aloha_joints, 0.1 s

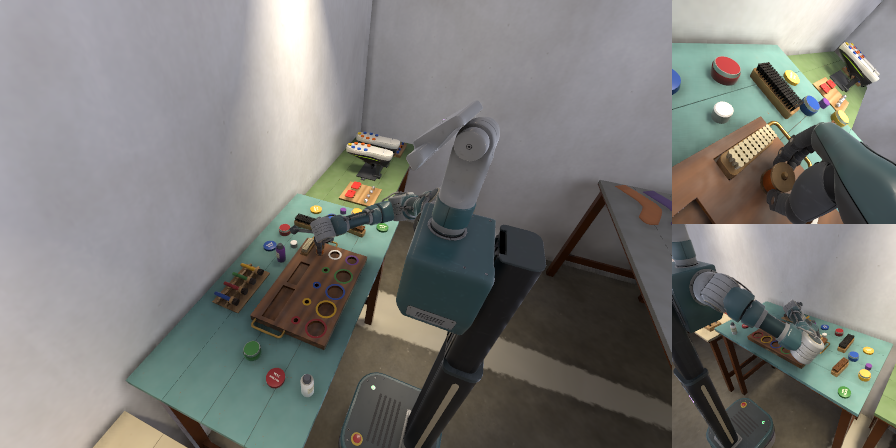R joints 32 48 -54 111 18 -109 115, 468 -266 856, 2 -1 -100, 35 -94 2, 24, tips 15 25 124, 24 65 126, 6 64 125, -10 43 56, -22 41 51. Torso joints 752. Base. Camera 84 564 1754, 28 -71 -64, -92 -39 3
[0.554, 0.835, -0.939, 1.943, 0.318, -1.896, 2.000, 0.25, 0.015, 0.025, 0.124, 0.024, 0.065, 0.126, 0.006, 0.064, 0.125, -0.010, 0.043, 0.056, -0.022, 0.041, 0.051, 0.752, 0.000, 0.000, 0.000]

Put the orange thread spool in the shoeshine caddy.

[0.553, 0.835, -0.939, 1.942, 0.318, -1.896, 2.001, 0.29, 0.015, 0.023, 0.124, 0.024, 0.068, 0.126, 0.006, 0.067, 0.125, -0.010, 0.043, 0.056, -0.021, 0.041, 0.051, 0.752, 0.000, 0.000, 0.000]
